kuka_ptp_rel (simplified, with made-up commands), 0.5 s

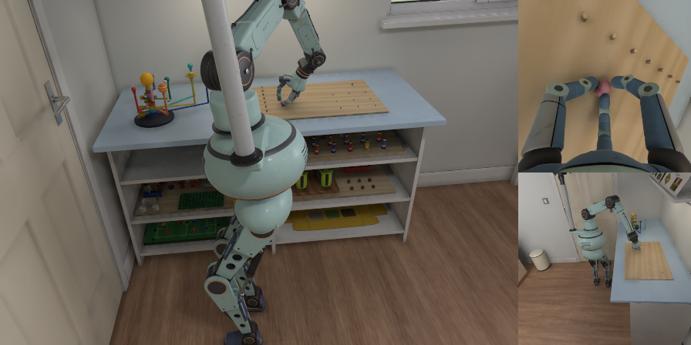R joints 116 64 84 50 53 -71, -153 -549 808, 51 -15 -85, 6 -98 21, 23, tips 0 -20 146, 18 10 147, -16 9 146. Torso joints 291. Base. Camera -240 1150 1536, 11 -83 -54, -99 -10 -5

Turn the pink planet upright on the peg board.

PTP_REL {A1 -2.64, A2 -3.90, A3 2.48, A4 -6.81, A5 -5.68, A6 7.23}
GRIP(27.5)
SET_thumb({thumb_x 0.0, thumb_y -1.5, thumb_z 0.0})
SET_index({index_x 1.8, index_y 1.1, index_z 0.2})
SET_middle({middle_x -2.6, middle_y 1.9, middle_z -0.3})
